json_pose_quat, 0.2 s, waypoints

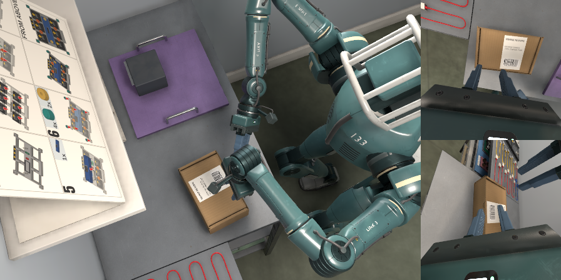R 418 -53 964, 45 72 -53, 53 27 81, 30. L 478 56 1011, 17 1 -99, 8 -100 0, 40. Base. Camera 594 409 2301, -7 -37 -93, -95 30 -4
{"right": {"position": [0.418, -0.053, 0.964], "rotation": [0.061, 0.369, 0.793, 0.480], "gripper": 0.030}, "left": {"position": [0.478, 0.056, 1.011], "rotation": [0.004, -0.995, -0.040, -0.086], "gripper": 0.040}, "base": [0.000, 0.000, 0.000]}

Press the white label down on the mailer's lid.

{"done": true}
